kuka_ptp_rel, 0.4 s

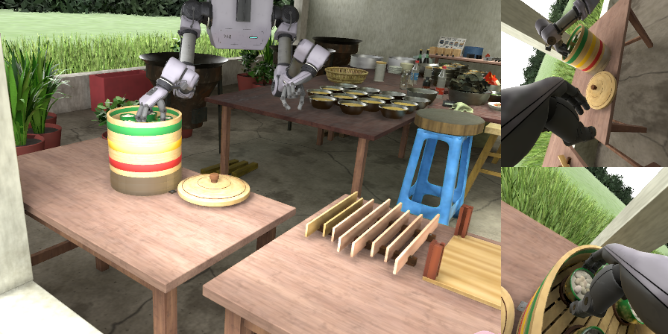R joints 24 8 89 -23 -91 53, 554 -413 255, 0 0 -100, 50 -87 0, 58, tips 15 9 125, 24 82 126, 5 81 126, -12 43 56, -28 40 51. L joints 26 -8 110 32 -111 -76, 536 130 321, 35 0 -94, 0 100 -1, 32, tips 15 -23 124, 23 -70 125, 5 -70 126, -11 -40 66, -27 -37 59. Torso joints 527. Base. Camera 2208 -431 711, -91 22 -35, 21 98 5

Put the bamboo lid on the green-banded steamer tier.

R: PTP_REL {A1 2.58, A2 -0.07, A3 3.16, A4 0.14, A5 -4.62, A6 -3.33}
R: GRIP(58.2)
R: SET_index({index_x 0.1, index_y 0.9, index_z 0.0})
R: SET_middle({middle_x 0.0, middle_y 2.0, middle_z 0.0})
R: SET_ring({ring_x -0.1, ring_y -1.0, ring_z 5.1})
R: SET_little({little_x -0.4, little_y -0.2, little_z 3.4})
L: GRIP(32.0)
